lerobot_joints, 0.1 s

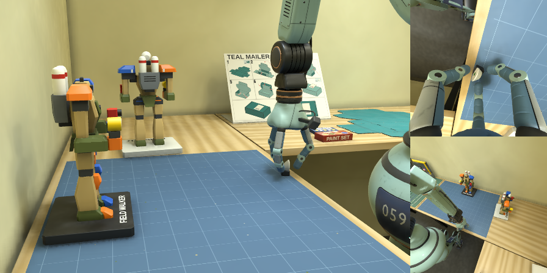R joints 66 24 140 37 15 -72, 97 -292 810, 0 0 -100, 87 -50 0, 37, tips 0 -26 147, 23 13 147, -23 13 146. Torso joints 236. Base. Camera 697 442 1099, -45 -86 -23, -89 46 0
{"j1.pos": 65.9, "j2.pos": 24.2, "j3.pos": 139.8, "j4.pos": 37.2, "j5.pos": 14.9, "j6.pos": -71.9, "grip.pos": 26, "thumb_x.pos": 0.0, "thumb_y.pos": -26.5, "thumb_z.pos": 146.8, "index_x.pos": 23.1, "index_y.pos": 13.2, "index_z.pos": 146.7, "middle_x.pos": -22.9, "middle_y.pos": 13.1, "middle_z.pos": 146.3, "t1.pos": 235.8, "forward.pos": 0.0, "left.pos": 0.0, "turn_left.pos": 0.0}

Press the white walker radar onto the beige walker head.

{"j1.pos": 65.9, "j2.pos": 24.2, "j3.pos": 139.8, "j4.pos": 37.6, "j5.pos": 14.8, "j6.pos": -72.3, "grip.pos": 25, "thumb_x.pos": 0.0, "thumb_y.pos": -23.6, "thumb_z.pos": 146.9, "index_x.pos": 20.8, "index_y.pos": 11.9, "index_z.pos": 146.8, "middle_x.pos": -21.2, "middle_y.pos": 12.2, "middle_z.pos": 146.4, "t1.pos": 235.8, "forward.pos": 0.0, "left.pos": 0.0, "turn_left.pos": 0.0}
